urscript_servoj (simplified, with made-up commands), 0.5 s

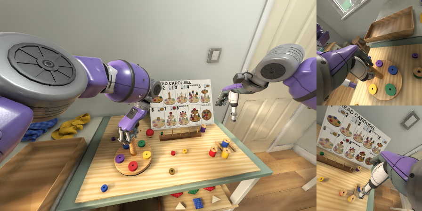R joints 130 74 -77 110 -108 81 -135, 535 -345 231, 0 0 -100, 99 -17 0, 96, tips 15 -12 123, 21 106 124, 4 106 125, -13 107 122. L joints 146 -7 -138 56 136 -105 173, 534 52 132, 0 0 -100, 64 -77 0, 21, tips 15 -27 124, 24 -62 126, 7 -64 125, -10 -40 65. Torso joints 332. Base. Head -8 29. Camera 202 -13 459, 87 -13 -48, -15 -99 0
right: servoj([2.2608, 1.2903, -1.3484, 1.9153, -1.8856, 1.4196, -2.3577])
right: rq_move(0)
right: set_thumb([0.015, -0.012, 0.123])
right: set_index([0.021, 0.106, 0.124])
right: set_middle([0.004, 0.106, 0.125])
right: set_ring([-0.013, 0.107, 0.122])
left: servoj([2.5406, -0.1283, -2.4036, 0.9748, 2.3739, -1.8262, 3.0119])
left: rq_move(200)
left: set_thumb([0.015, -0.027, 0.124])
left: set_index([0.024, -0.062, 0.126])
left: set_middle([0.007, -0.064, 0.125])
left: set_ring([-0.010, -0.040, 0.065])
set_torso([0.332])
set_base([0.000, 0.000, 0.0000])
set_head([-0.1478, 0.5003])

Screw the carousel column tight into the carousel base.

left: servoj([2.5405, -0.0609, -2.2546, 1.1346, 2.1211, -1.8075, 2.8953])
left: rq_move(243)
left: set_thumb([0.016, -0.042, 0.120])
left: set_index([0.022, -0.053, 0.123])
left: set_middle([0.006, -0.056, 0.122])
left: set_ring([-0.010, -0.041, 0.060])
